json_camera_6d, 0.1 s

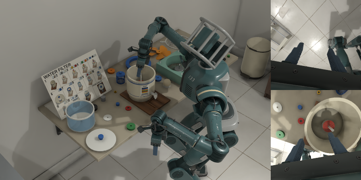R 26 -115 2205, -14 74 66, 21 -63 75, 64. L 105 288 1785, -1 76 65, 21 -63 75, 64. Base. Camera 2297, 0 -76 -64
{"right": {"position": [0.026, -0.115, 2.205], "rotation": [-0.968, -0.244, 0.065, 0.209, -0.631, 0.747], "gripper": 0.064}, "left": {"position": [0.105, 0.288, 1.785], "rotation": [-0.978, -0.147, 0.151, 0.210, -0.631, 0.747], "gripper": 0.064}, "base": [0.000, 0.000, 0.000]}

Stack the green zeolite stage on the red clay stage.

{"right": {"position": [0.017, -0.075, 2.173], "rotation": [-0.970, -0.231, 0.076, 0.208, -0.627, 0.751], "gripper": 0.064}, "left": {"position": [0.105, 0.288, 1.785], "rotation": [-0.978, -0.148, 0.151, 0.210, -0.631, 0.747], "gripper": 0.064}, "base": [0.000, 0.000, 0.000]}
